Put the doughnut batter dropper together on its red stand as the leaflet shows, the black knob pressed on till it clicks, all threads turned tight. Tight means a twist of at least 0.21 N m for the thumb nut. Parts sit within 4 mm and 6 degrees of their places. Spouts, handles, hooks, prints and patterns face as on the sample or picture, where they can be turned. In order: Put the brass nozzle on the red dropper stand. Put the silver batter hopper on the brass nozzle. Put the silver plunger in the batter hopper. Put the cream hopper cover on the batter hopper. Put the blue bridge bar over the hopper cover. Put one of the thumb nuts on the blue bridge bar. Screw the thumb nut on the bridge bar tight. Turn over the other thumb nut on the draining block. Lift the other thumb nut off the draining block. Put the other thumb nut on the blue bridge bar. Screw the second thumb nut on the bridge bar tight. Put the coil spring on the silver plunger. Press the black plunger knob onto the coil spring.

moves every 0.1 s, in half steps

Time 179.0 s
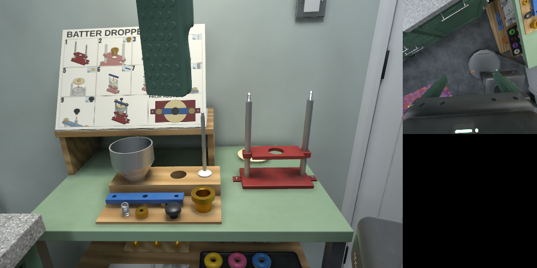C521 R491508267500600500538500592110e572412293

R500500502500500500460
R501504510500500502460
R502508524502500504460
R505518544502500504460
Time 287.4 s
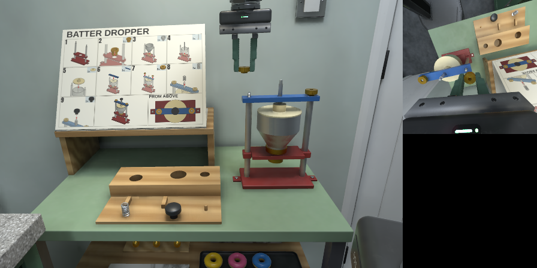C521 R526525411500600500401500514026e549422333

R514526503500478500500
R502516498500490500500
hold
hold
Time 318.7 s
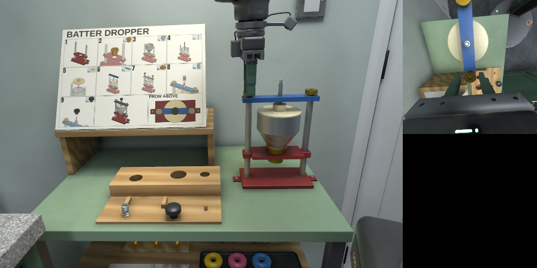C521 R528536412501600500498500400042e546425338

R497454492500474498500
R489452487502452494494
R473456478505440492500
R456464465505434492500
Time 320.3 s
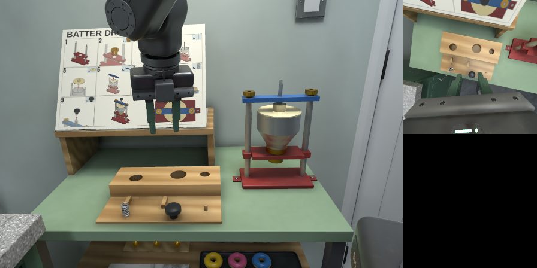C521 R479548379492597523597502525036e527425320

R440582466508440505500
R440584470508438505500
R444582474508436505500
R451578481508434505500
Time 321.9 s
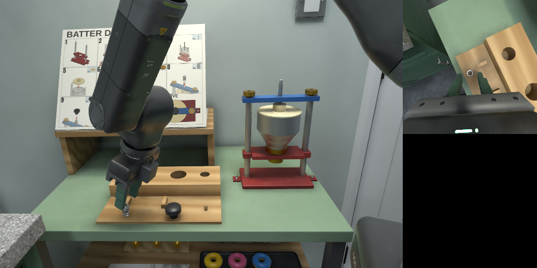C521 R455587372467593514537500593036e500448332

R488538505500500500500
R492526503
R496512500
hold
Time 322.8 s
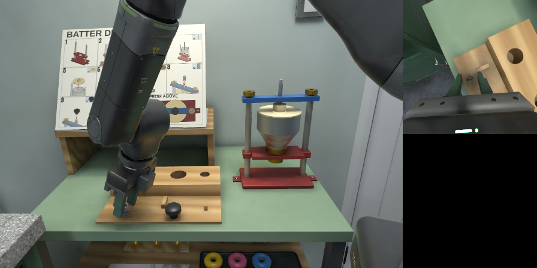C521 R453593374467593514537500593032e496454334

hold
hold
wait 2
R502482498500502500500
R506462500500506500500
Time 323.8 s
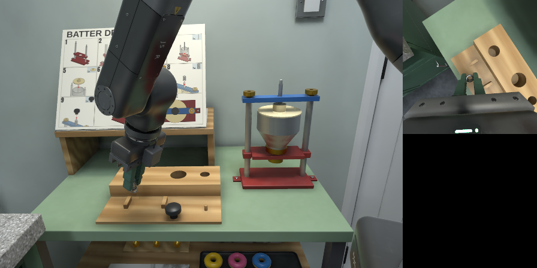C521 R460576377469593518551500586015e507441330

R564418526500518500500
R568422529500516500500
R570424529500514500500
R570424529500512498500
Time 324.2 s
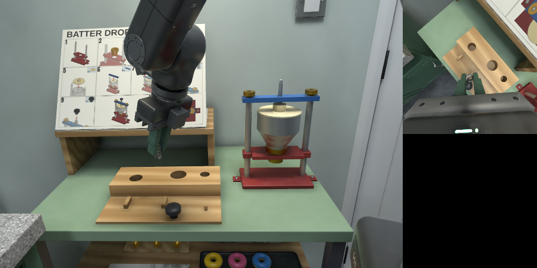C521 R475559383471593521561501580015e523429327

R572426529500514498500
R574428531500514500500
R576428531502516500500
R576430531502516500500
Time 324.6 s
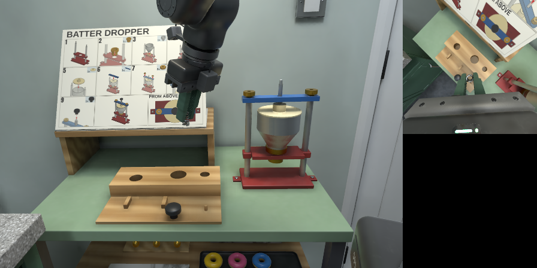C521 R489545389473593524568501574015e539420321

R578434531500516498500
R580436532500518498500
R582438534500520500500
R584442536500522500500
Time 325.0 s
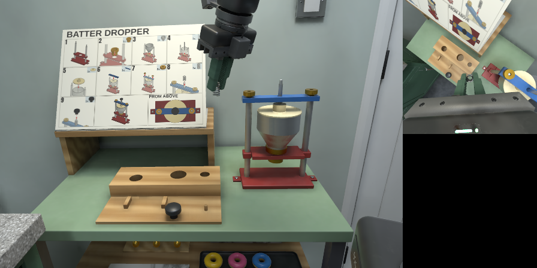C521 R509529397477593528578501562015e552416315

R588450536500522498500
R592458536500522498500
R594466538502522500500
R593476540502520500500
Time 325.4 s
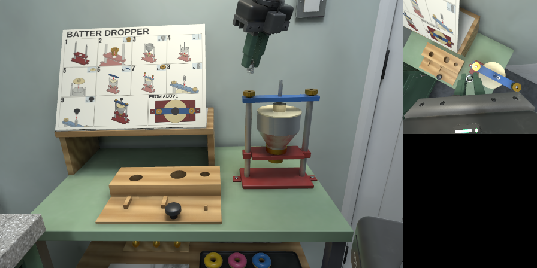C521 R526520404481593531586501550015e560414311

R590492536500520498500
R580510534500522498500
R551524522500518498500
R522528507500512500500
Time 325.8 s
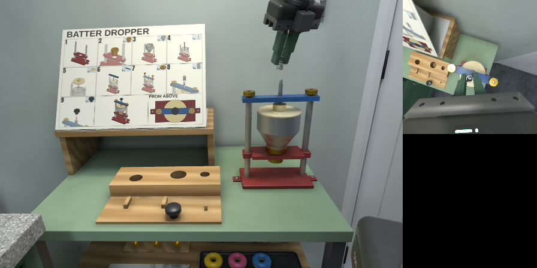C521 R546521412487593533594500535015e562415315

R506518500
R500504498502502500500
hold
hold
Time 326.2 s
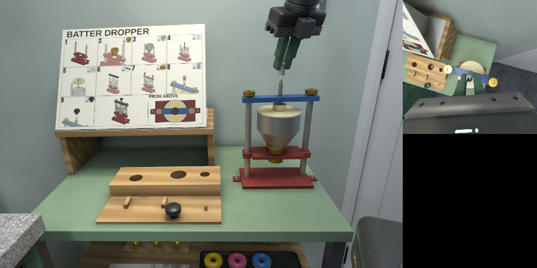C521 R547523412488593534595500532015e562415317

hold
R500500498
hold
R498502498
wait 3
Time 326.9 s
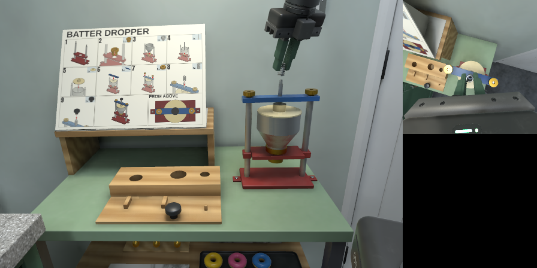C521 R546523412488593534595500532015e561415317

R500510496500500498500
R500522494
R500524496
R500520498
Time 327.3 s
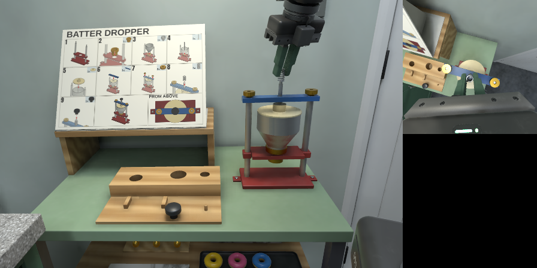C521 R546527412489593534595500532015e561416319

hold
R500502498
hold
hold
R500510498
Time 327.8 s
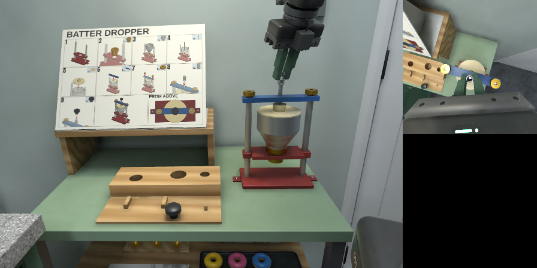C521 R546529412489593534595500532015e560416320

R500520498
R500524498
R500522498
R500518498
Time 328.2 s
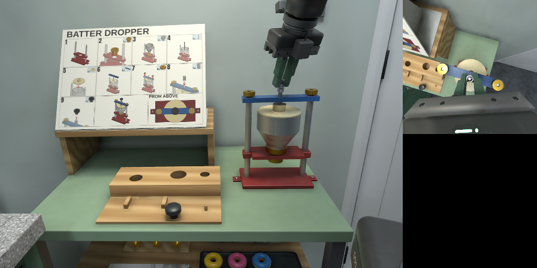C521 R547533412489593534595500532015e559417323

R500514496
hold
R498500498
hold
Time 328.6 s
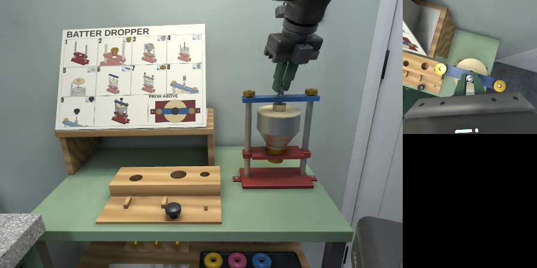C521 R547536412489593534595500532015e559417325

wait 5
R500498498
hold
hold
R500498498498500500515
hold
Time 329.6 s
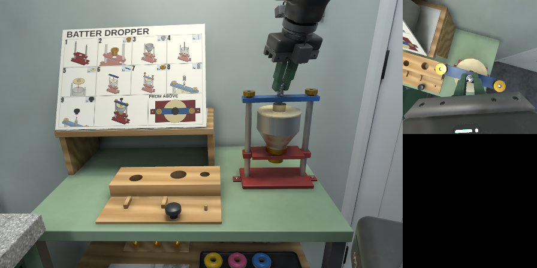C521 R547536412489594534595500532015e559417325

hold
hold
hold
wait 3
R501484492
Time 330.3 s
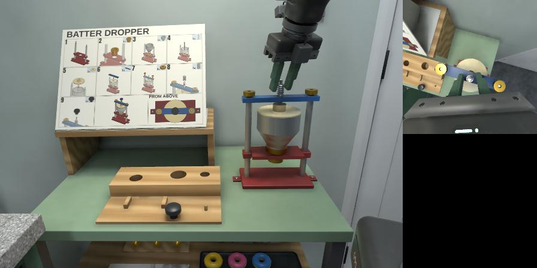C521 R547535412489594533595500532030e559417325

R501468484500500500526
R492454467496494498500
R475450452492488495500
R450474440490486495500
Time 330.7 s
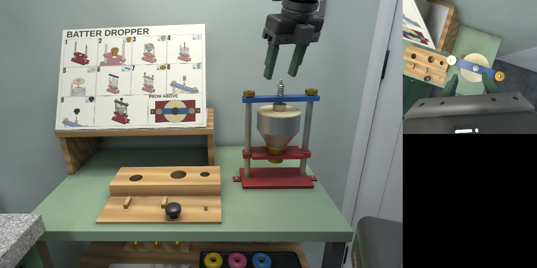C521 R543526404489595529593499538056e561415315

R428504437488486495500
R420530442488486495500
R419544448488486495500
R423554455490486495500
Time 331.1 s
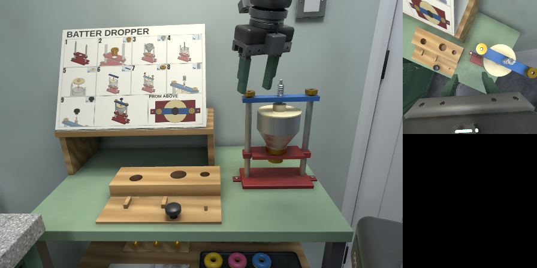C521 R525533392490598520588499547056e556415314

R425558457492488495500
R425560459492490495500
R425560461492490495500
R426562463494490498500
